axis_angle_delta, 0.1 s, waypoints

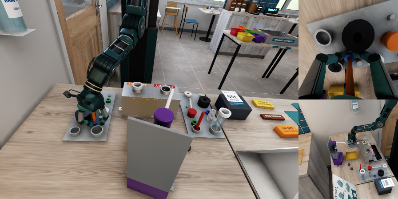R 456 -206 26, 0 -2 -100, -68 73 -2, 20, tips 0 -16 150, 18 10 151, -16 9 151. Base. Camera 899 -80 505, -77 15 -62, 12 99 10

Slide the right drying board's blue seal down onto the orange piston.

position: -0.2 0.1 -0.4; rotation: 0.87 0.15 -0.46 1.2; gripper: 0.6; thumb: 0.0 1.8 -1.0; index: -2.8 -1.6 -1.8; middle: 2.7 -1.6 -1.8
base: 0.0 0.0 0.0
